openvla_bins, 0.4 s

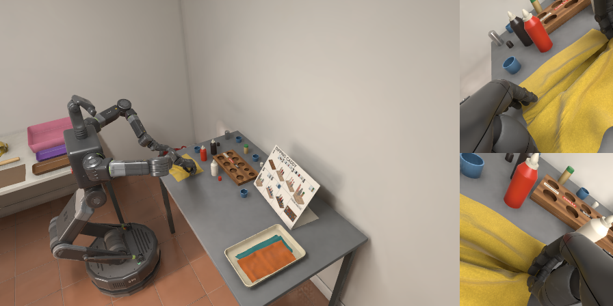R -272 125 1986, 0 75 66, 86 -34 39, 0, tips 16 44 121, 21 59 124, 4 58 124, -13 56 121, -28 58 109. L -436 45 2091, 15 83 54, -88 36 -31, 96, tips 17 11 123, 21 -99 126, 4 -103 125, -12 -103 122, -28 -102 104. Base. Camera 1281, -2 -81 -58

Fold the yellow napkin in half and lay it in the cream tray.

128 128 128 128 128 128 0 128 128 128 128 128 128 128 128 128 128 128 128 128 128 128 128 128 128 127 128 128 252 128 128 128 128 128 128 128 128 128 128 128 128 128 128 128 128 128 128
